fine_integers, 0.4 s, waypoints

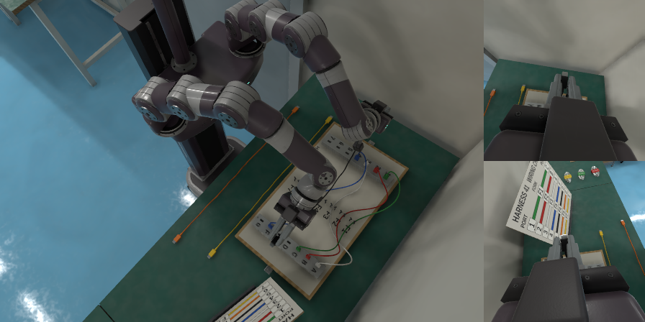R 555 -259 307, 0 -80 -60, -100 -1 1, 15. L 553 256 310, 0 80 -60, 100 0 -1, 15. Base. Camera 713 -429 1305, -35 26 -90, 75 66 -10
55508,-25871,30667,16759,-16522,8229,1465,55336,25604,31020,-16681,-16527,-8254,1463,0,0,0

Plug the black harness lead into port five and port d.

43162,-27638,27189,16910,-16756,8033,0,43126,27352,27475,-17010,-16800,-7924,0,-21,-3,0
